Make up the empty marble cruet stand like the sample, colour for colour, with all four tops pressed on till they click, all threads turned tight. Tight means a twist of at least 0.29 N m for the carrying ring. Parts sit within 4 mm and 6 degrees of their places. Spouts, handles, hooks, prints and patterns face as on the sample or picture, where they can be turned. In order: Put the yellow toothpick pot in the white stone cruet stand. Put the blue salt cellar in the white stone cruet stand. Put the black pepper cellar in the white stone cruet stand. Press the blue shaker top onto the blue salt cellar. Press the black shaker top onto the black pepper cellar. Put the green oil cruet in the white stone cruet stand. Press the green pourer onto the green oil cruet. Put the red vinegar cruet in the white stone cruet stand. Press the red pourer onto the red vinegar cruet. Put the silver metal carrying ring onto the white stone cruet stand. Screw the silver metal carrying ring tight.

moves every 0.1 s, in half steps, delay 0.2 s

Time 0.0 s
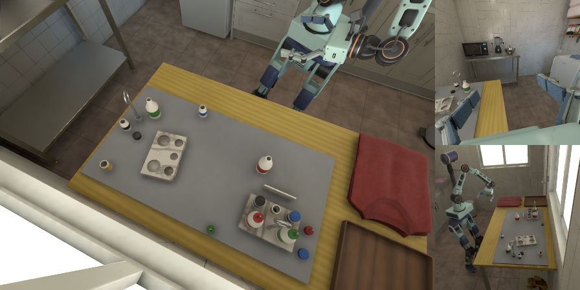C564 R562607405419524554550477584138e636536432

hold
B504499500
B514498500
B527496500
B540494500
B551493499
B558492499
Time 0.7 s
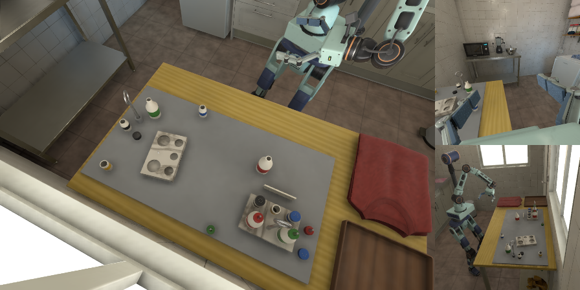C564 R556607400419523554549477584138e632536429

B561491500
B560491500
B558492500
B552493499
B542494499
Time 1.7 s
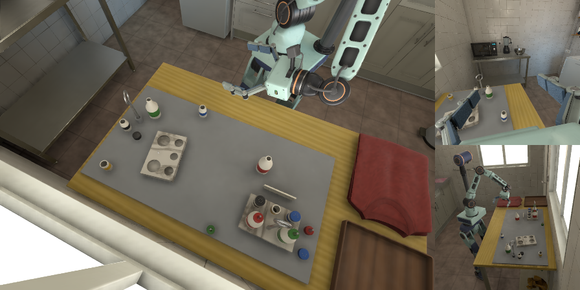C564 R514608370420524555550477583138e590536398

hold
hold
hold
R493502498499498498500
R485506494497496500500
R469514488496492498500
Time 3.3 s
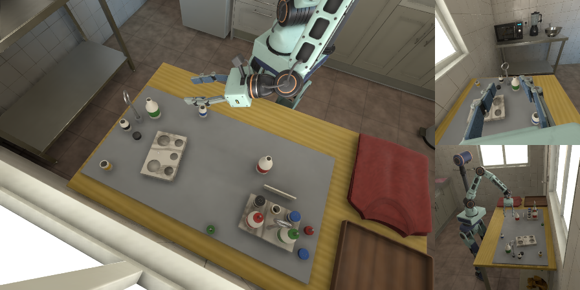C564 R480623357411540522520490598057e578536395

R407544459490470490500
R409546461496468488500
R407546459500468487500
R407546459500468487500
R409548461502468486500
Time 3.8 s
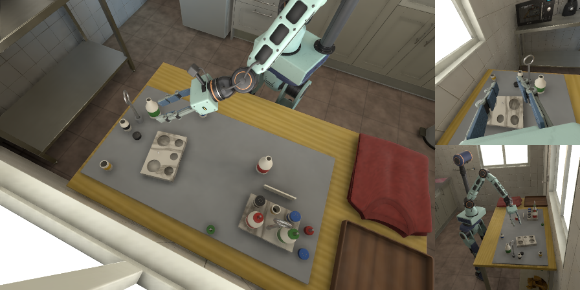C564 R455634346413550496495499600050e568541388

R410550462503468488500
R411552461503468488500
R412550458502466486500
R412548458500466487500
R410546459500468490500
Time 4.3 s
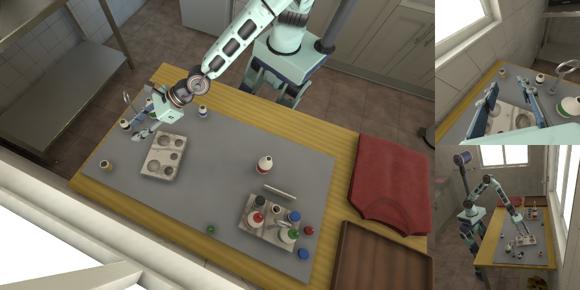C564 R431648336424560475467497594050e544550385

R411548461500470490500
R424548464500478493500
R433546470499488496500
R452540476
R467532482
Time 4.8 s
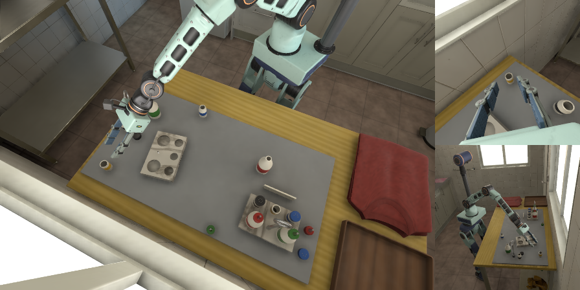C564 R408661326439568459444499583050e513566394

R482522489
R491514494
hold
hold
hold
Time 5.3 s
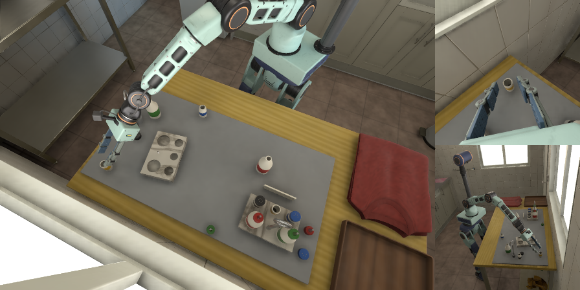C564 R400669323440568458442500582050e507579391

R498504497
R495512494
R491524492500500503500
R487530490
R486536488
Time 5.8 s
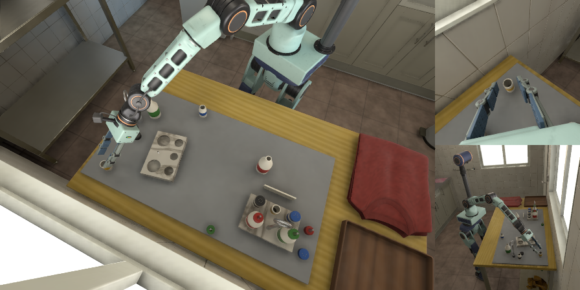C564 R399671322440568457442500582050e507581391

R488534487498498501500
R491524492
R492512496
R498506497
hold
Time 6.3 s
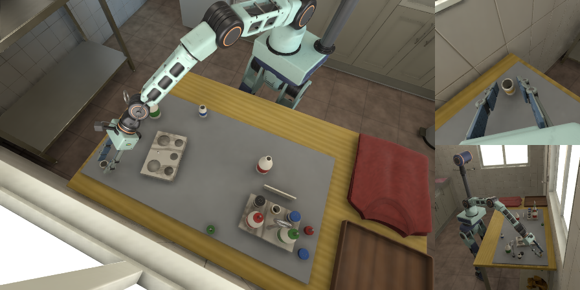C564 R396678319439567456442500581050e504590390

R501500502
R500500503501500502470
R498500501
R499500498500500500500
hold
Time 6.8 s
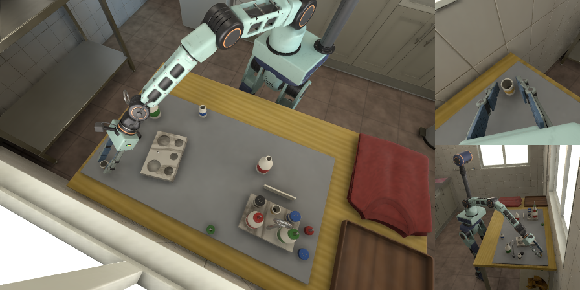C564 R395679319439566457442499581042e504592389

hold
hold
hold
R500500500500500500490
hold
hold
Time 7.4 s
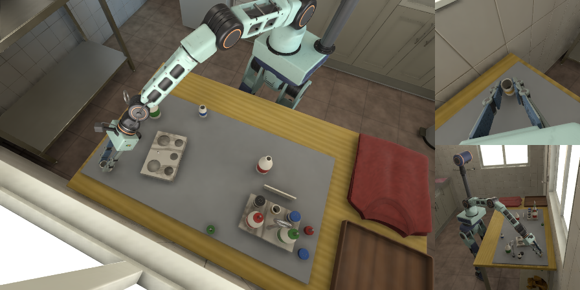C564 R395679319439566457442499581028e504592389

hold
hold
R501492502
R503484500
R508470501
R518460504
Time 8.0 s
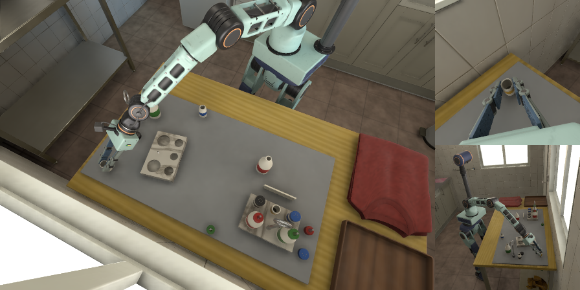C564 R395678319439566457442499581028e504591389

R543460508500498500500
R571466512500496500500
R591478515500494497500
R602484517500492497500
R605488517500490497500
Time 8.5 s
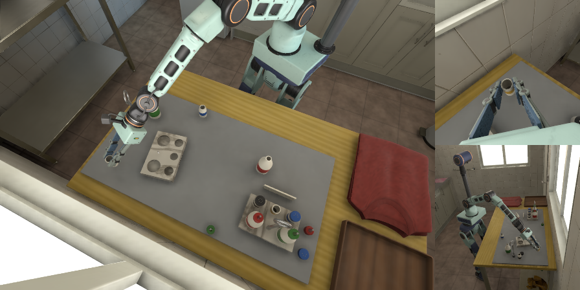C564 R407669321439566455440499580028e507576393

R606488516500490497500
R606490516502490499500e504452556
R606490516500488500500e506458552
R602492517500488500500e511462542
R598496515502490499500e514468532
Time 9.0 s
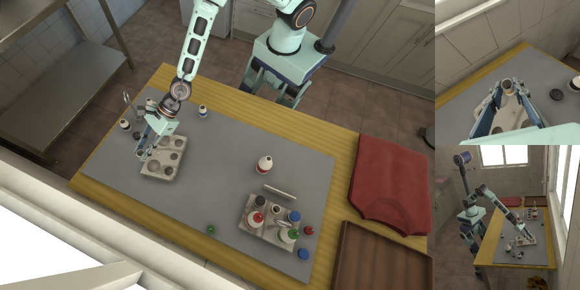C564 R436666325443566451434499575028e509558409

R584506513502492499500e510480520
R566516511e504492509
R539524506e494506502
R518528504500498497500e488514497
R506522501
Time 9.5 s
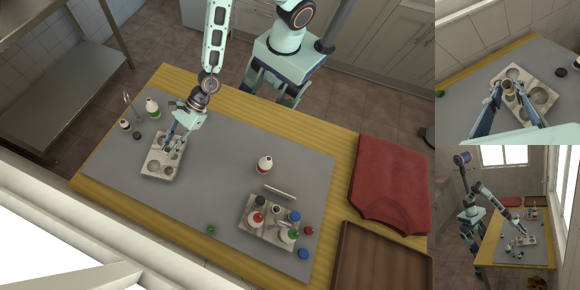C564 R458667329447566447429499570028e512551416

R501514502
R500506500
hold
hold
hold
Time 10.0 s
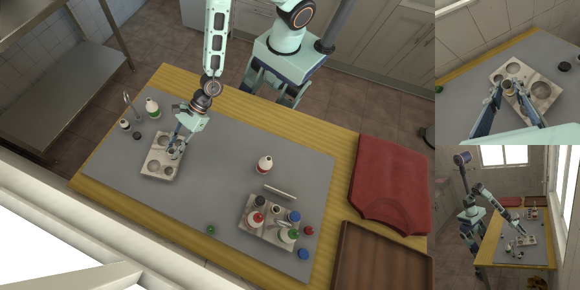C564 R459671329448567447428499570028e510553416

R500502500
R500504500
R500506500
R500508500
R500510500
R500512500
R503512500
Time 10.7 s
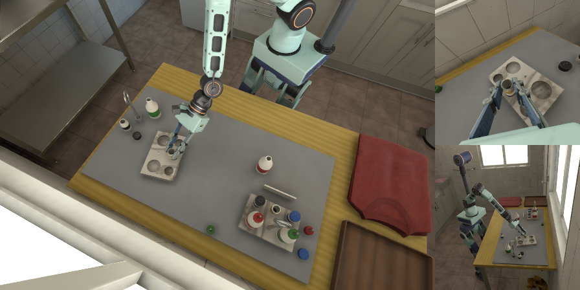C564 R459672329448567447428499570028e509554415

R503510500
R500510500
R500510500
R500508500500500500513
R500504500
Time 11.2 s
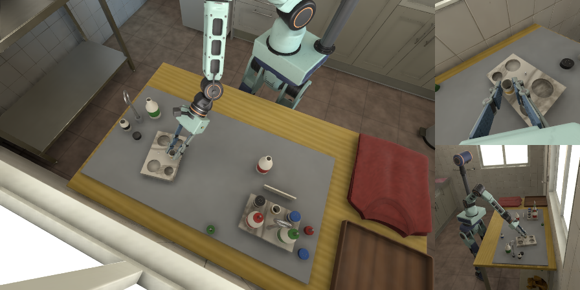C564 R459675329448567447428499570028e507557415

hold
hold
hold
hold
hold
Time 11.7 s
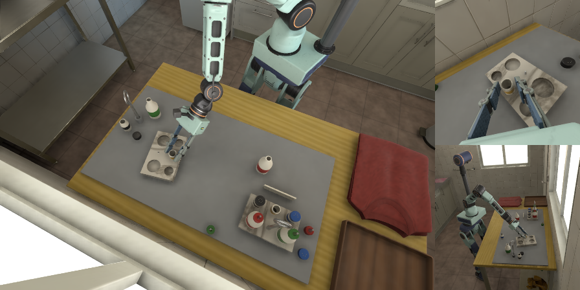C564 R459676329448567447428499570041e507557415

hold
R502494503
R505486506
R510472510
R516464518
R525464534500506500500
R532468551502514499513
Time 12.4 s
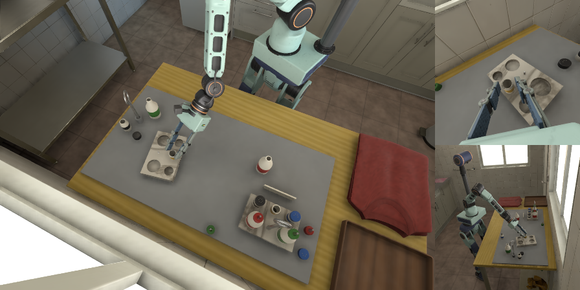C564 R461672331448567447428499569041e509554416

R539476563504522495500
R542484571505530494500
R541490572505534494500
R544492572505536494500
R544494572504536492500
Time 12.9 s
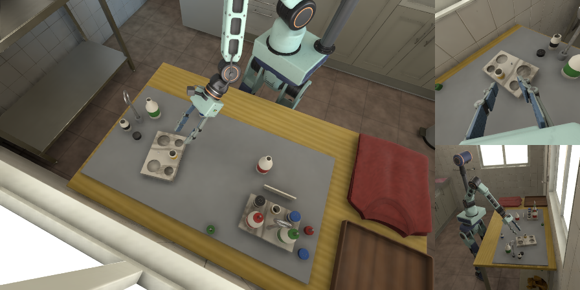C564 R471665346442570458442500581054e520542419

R541494569504536492500
R539494566504536492500
R539494563504534492500
R538494564504534492500
R536496563504534492500
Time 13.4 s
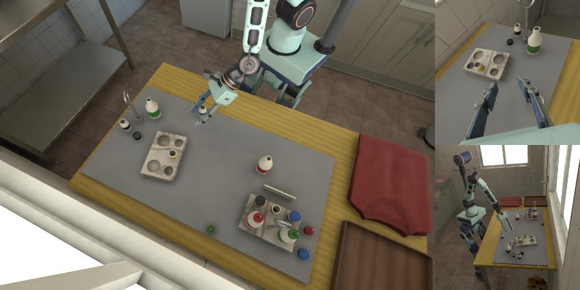C564 R482663364437575480471501596054e534534419

R534502557504530495500
R527508550504524495500
R516520538502514496500
R505526524
R500522513
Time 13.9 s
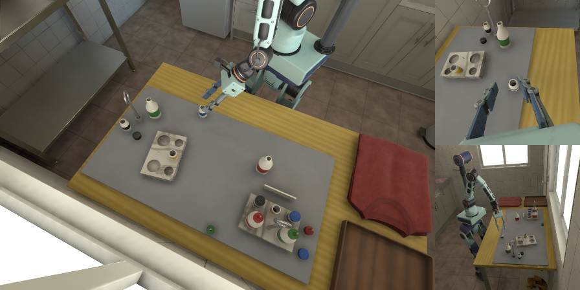C564 R491664379438579498496500600054e541530420

R498514504
hold
hold
hold
R499506498
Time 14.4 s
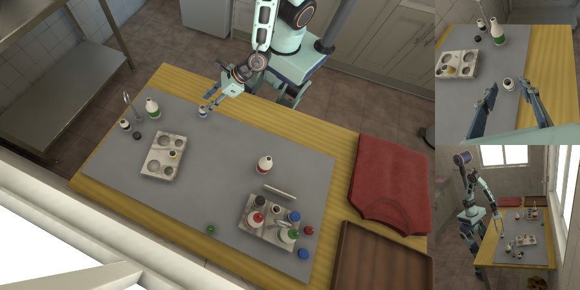C564 R491668382438579498497500600054e538532418

R494516499
R490528500
R487538500
R487544500
R487542500e454536482
R490530500
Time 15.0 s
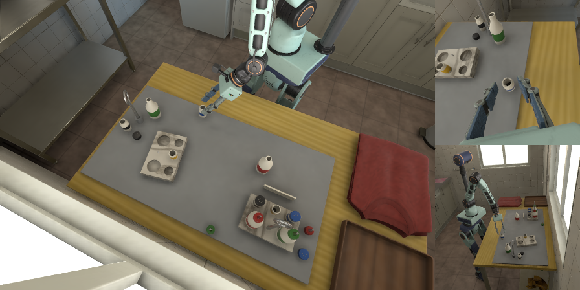C564 R489673382438579499497500600054e532537415

R494518499
hold
R500502500
hold
R500500500500500500470
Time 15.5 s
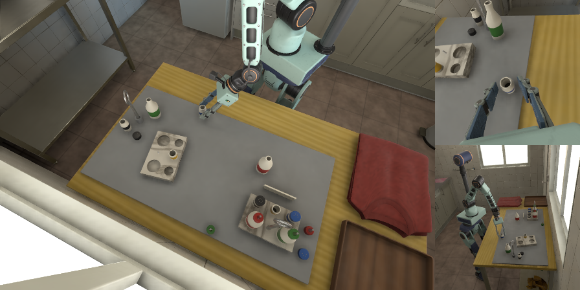C564 R487680381438579498497500600054e524543411

hold
hold
hold
hold
hold
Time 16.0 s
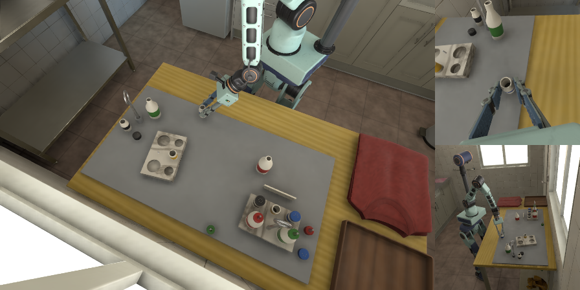C564 R487680381438579498497500600032e524543411

hold
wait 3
R500492500
R500482500
R498470494
R493460483
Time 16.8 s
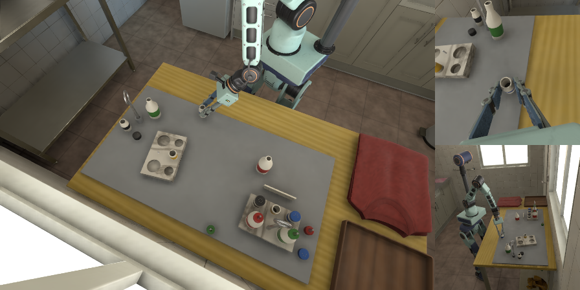C564 R487680381438579498497500600032e525542412

R481456461500494500500
R472458441500484500500
R466464428500474500500
R462468419498466501500
R460472415498464501500
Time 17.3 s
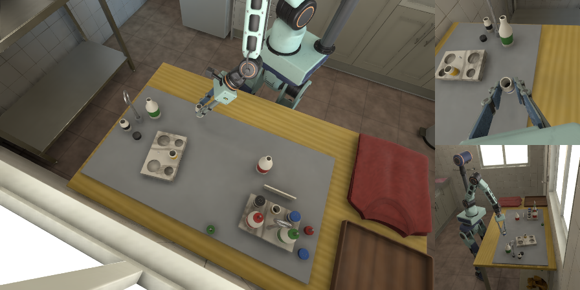C564 R483670374439579495492500600032e532536416

R461474414499464498500
R459474411499462498500
R459472411498462501500
R458472409498464501500
R460472405498464501500e473520490
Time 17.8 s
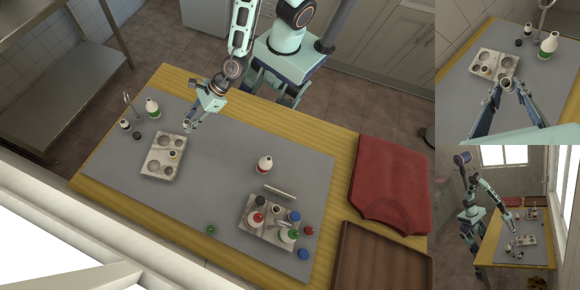C564 R473662351444579476460500592032e531536416

R459474404498464501500e462528493
R457482405498464501500e446538495
R460508413498470501500e438554486
R464536427498478501500
R476556451
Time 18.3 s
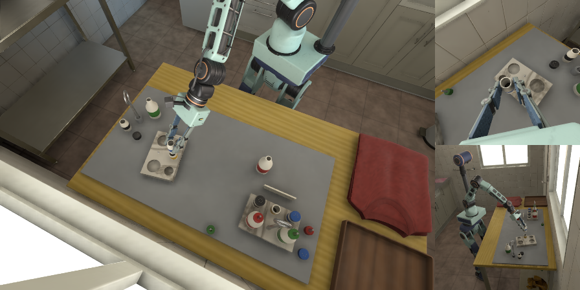C564 R461655325454579459432499573032e522543414

R489562476500496500500
R498552491
R500538500
R501524502
R501514502
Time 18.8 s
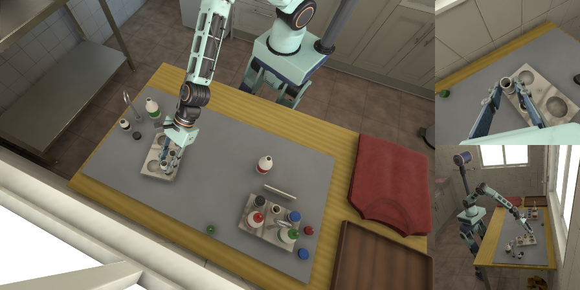C564 R456668314459579454425499566032e512556407

R501508502
R500502500
hold
hold
hold
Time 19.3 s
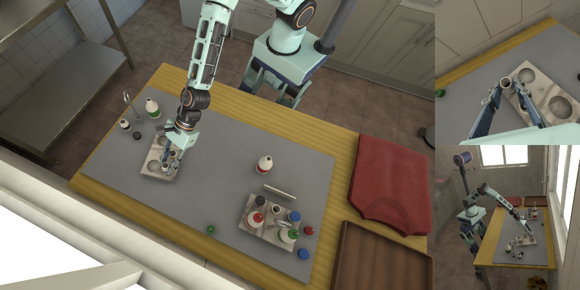C564 R456671314459579454425499566032e513557404

R500502500
R500506500
R500508500
R500508500
R500510500
R500510500
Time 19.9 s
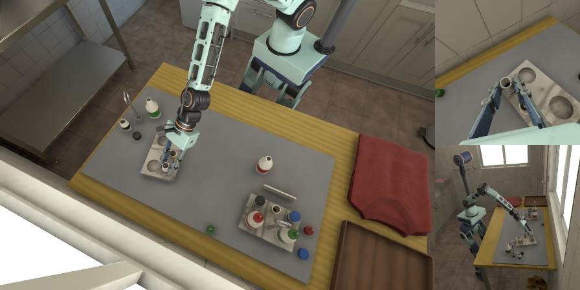C564 R456672314459579454425499566032e513558404

R500510500
R500510500
R500510500
R500510500500500500513
hold
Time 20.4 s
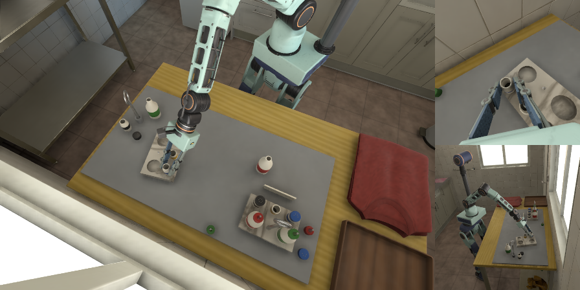C564 R456675314459579454425499566032e512559402

hold
hold
hold
hold
R502492503
R504484505
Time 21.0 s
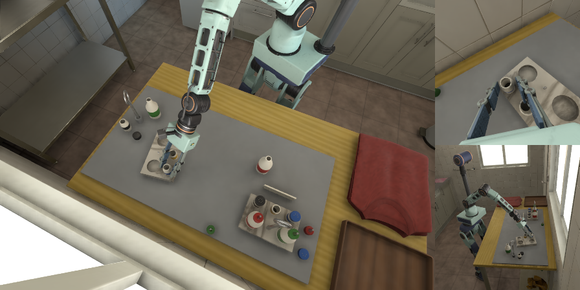C564 R456676314459579454425499566045e512560402

R507468510
R506458515
R493454525498506501500
R479462535500512503500
R472474536500522503500
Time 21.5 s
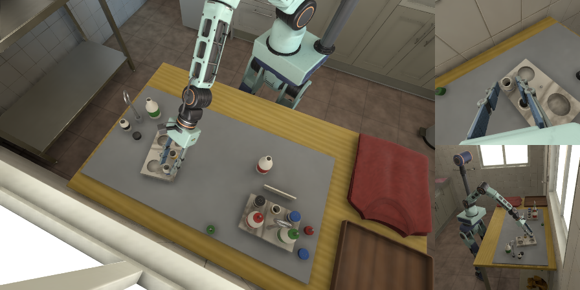C564 R457670316459579454425499566045e515555405

R468488531498532504500
R467494527496536505500
R466496528498536507500
R465496531498536507500
R467500529496536505500
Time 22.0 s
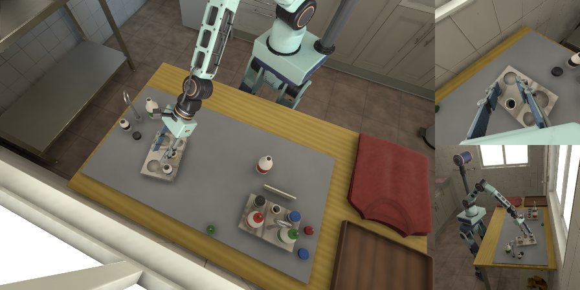C564 R450663324447576463441498581045e519550405

R466500528496536505500
R464498529498536507500
R464498529499536506500
R466498528499536506500
R464498529499536506500e490524483
